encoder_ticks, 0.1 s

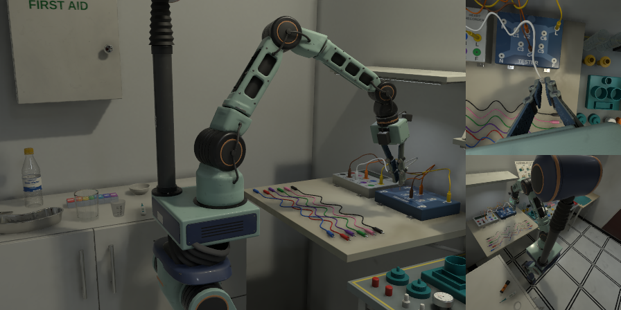R joints -12 30 -23 96 17 40 -38, 616 -60 140, 29 -4 -96, 32 -94 14, 10. Torso joints 372. Base. Camera -482 -1178 555, 41 88 -23, 91 -42 0
1913,2384,1786,3140,2237,2508,1618,10,372,0,0,2048

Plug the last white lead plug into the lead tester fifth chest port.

1991,2418,1857,3089,2355,2432,1590,6,372,0,0,2048
